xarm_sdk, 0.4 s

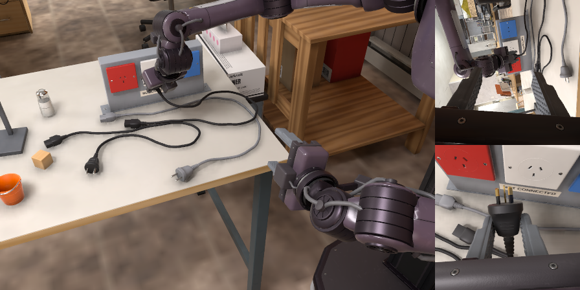R 517 -624 117, 1 -68 -73, -100 -5 3, 30. L 490 -114 236, -24 -95 -20, 27 14 -95, 60. Camera 892 320 744, -40 -65 -65, -85 53 -1
right.set_servo_cartesian([517.1, -623.7, 117.2, 177.7, -43.1, -85.5])
right.set_gripper_position(232)
left.set_servo_cartesian([489.7, -114.5, 235.9, -102.0, 12.9, 163.3])
left.set_gripper_position(460)

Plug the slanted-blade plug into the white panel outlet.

right.set_servo_cartesian([509.2, -626.8, 125.6, 178.6, -42.5, -92.3])
right.set_gripper_position(0)
left.set_servo_cartesian([489.9, -114.2, 235.7, -101.9, 12.9, 163.3])
